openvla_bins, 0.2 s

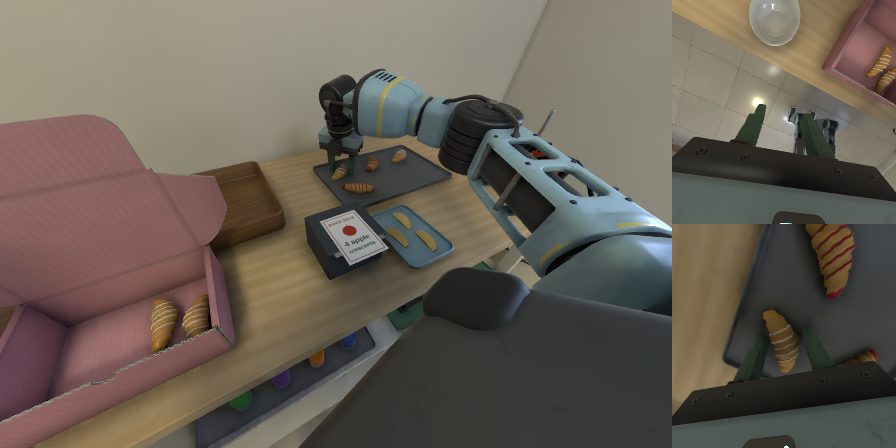R 18 -164 676, 6 63 78, 91 29 -30, 50. L -377 181 -1, -9 66 75, 76 -44 48, 50. Base. Head -41 43. Camera 364, 0 -73 -68

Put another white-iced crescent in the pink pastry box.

128 128 128 128 128 128 107 128 128 128 128 128 128 115 128 128 128 128 128
